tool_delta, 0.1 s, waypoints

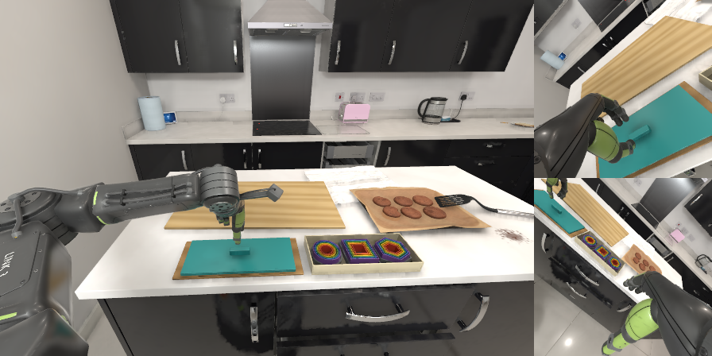R 418 240 156, 0 100 0, -16 -1 99, 96, tips 15 -12 123, 21 106 124, 4 106 125, -13 107 122, -28 104 102. L -76 391 454, 1 100 1, 7 1 -100, 32, tips 15 -23 124, 23 -70 125, 6 -70 125, -10 -40 66, -21 -39 60. Base. Camera 1438, 0 45 89, 100 0 0

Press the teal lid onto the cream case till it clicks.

R501507501501500502500t500500500 L499494504500499500501t500499500i500500500m500500500r500501499l501500499 B501501499
